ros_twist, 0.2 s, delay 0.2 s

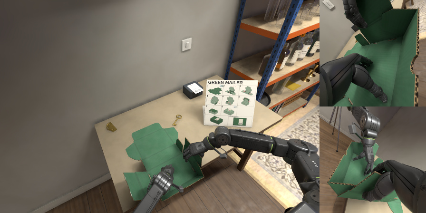R 485 -121 880, 7 18 -98, 38 90 20, 52, tips 12 8 105, 18 72 105, 3 73 105, -10 73 102, -23 75 92. L 493 7 794, 2 -1 -100, -75 66 -2, 81, tips 13 10 103, 18 -89 104, 3 -90 105, -11 -90 102, -23 -87 86. Base. Camera 145 184 1672, 67 -30 -68, -47 -88 -8

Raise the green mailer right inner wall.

right_twist: {linear: {x: 0.003, y: -0.002, z: 0.006}, angular: {x: -0.07, y: 0.03, z: 0.02}}
right_gripper: {position: 0.052}
right_thumb: {thumb_x: 0.000, thumb_y: 0.000, thumb_z: 0.000}
right_index: {index_x: 0.000, index_y: 0.000, index_z: 0.000}
right_middle: {middle_x: 0.000, middle_y: 0.000, middle_z: 0.000}
right_ring: {ring_x: 0.000, ring_y: 0.000, ring_z: 0.000}
right_little: {little_x: 0.000, little_y: 0.000, little_z: 0.000}
left_twist: {linear: {x: 0.001, y: 0.002, z: 0.000}, angular: {x: 0.00, y: 0.00, z: 0.00}}
left_gripper: {position: 0.081}
left_thumb: {thumb_x: 0.000, thumb_y: 0.000, thumb_z: 0.000}
left_index: {index_x: 0.000, index_y: 0.000, index_z: 0.000}
left_middle: {middle_x: 0.000, middle_y: 0.000, middle_z: 0.000}
left_ring: {ring_x: 0.000, ring_y: 0.000, ring_z: 0.000}
left_little: {little_x: 0.000, little_y: 0.000, little_z: 0.000}
cmd_vel: {linear: {x: 0.000, y: 0.000}, angular: {z: 0.00}}
